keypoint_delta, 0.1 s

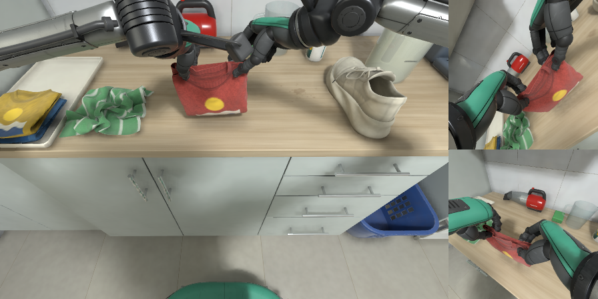R 25 248 393, -57 82 -8, -22 -6 97, 4, tips 16 40 123, 24 59 125, 5 59 124, -10 43 56, -22 42 51. L -77 252 389, -16 95 28, -17 25 -95, 2, tips 16 -40 123, 23 -57 125, 6 -57 124, -10 -43 56, -22 -42 51. Base. Head 0 46. Camera 1293, 0 80 60, 100 0 0

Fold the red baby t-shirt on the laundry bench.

R499495501501501503503502494t502518493i498490496m500492497r500500500l501499501 L501496502499500502498502493t502483493i498510496m499509496r499500501l501500500 B500500500
